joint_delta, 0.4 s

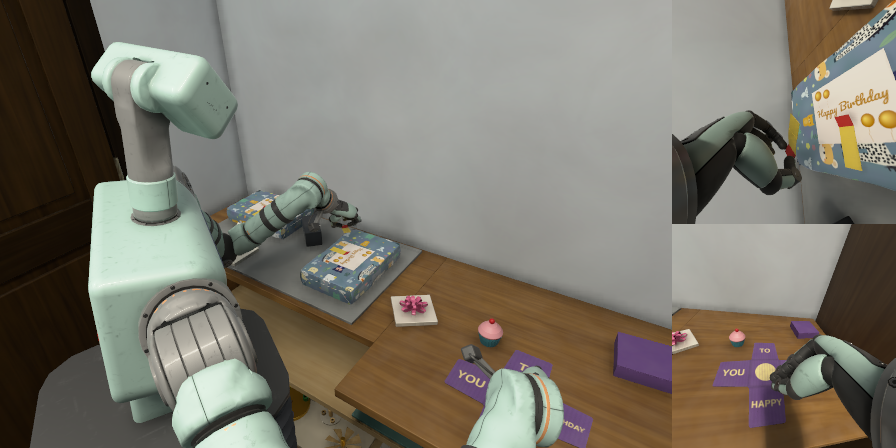R joints 13 65 -1 114 95 -65 55, 475 -302 160, 0 56 -83, 100 -1 0, 0, tips 10 33 104, 18 39 104, 3 41 105. L joints 21 30 0 119 44 -108 24, 500 349 116, 13 48 -87, -97 26 0, 6, tips 15 -25 91, 15 -51 92, 5 -37 56. Torso joints 237. Base. Camera 62 -640 750, 33 80 -50, 91 -41 -5

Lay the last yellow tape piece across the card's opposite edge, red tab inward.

R499500501501500500500501t501503499i500502500m500499500 L589284450415257262792494t500498499i501504498m500500500 B500500500
